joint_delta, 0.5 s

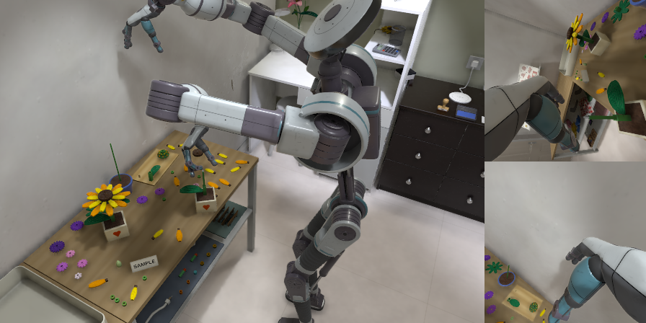R joints 111 35 -72 87 -112 90 -132, 805 -133 633, 0 0 -100, 100 0 0, 119, tips 21 -14 152, 30 130 154, 6 130 155. L joints 113 10 -124 102 103 -113 137, 490 75 255, -56 36 -75, -46 -89 -8, 74, tips 21 -4 156, 24 -117 157, 6 -80 144. Torso joints 545. Base. Camera -27 1146 1271, 24 -73 -64, -95 -31 0

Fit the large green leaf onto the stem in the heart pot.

Rt500500500i500500500 L500500500500500500500545t500517495i506487496m500449510 B500500500
